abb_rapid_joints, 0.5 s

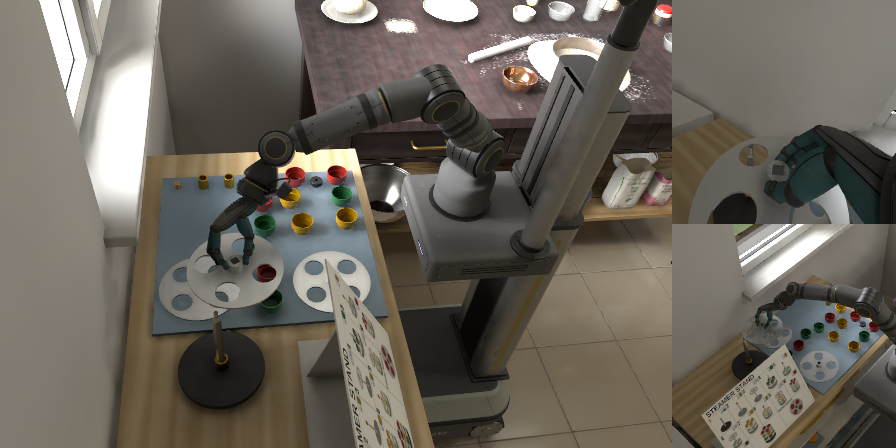R joints -32 34 -21 78 59 38 -17, 596 269 241, -10 56 -82, 99 15 -1, 22, tips 12 22 104, 17 57 105, 3 57 105. Torso joints 561. Base. Camera 581 995 1095, -15 -68 -72, -99 14 8
MoveAbsJ [-31.7,33.8,-21.5,78.0,59.1,38.2,-16.6], vmax, fine, tool0;
g_MoveTo 22.3;
Set_thumb [12.4,21.7,104.0];
Set_index [17.5,56.5,105.3];
Set_middle [3.5,56.7,104.8];
Set_torso [560.7];
Set_base [0.0,0.0,0.0];

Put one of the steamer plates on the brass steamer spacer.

MoveAbsJ [-34.1,43.8,-22.5,63.0,56.0,39.1,-6.6], vmax, fine, tool0;
g_MoveTo 7.8;
Set_thumb [13.9,33.9,101.0];
Set_index [17.1,48.1,103.2];
Set_middle [3.7,52.6,103.5];
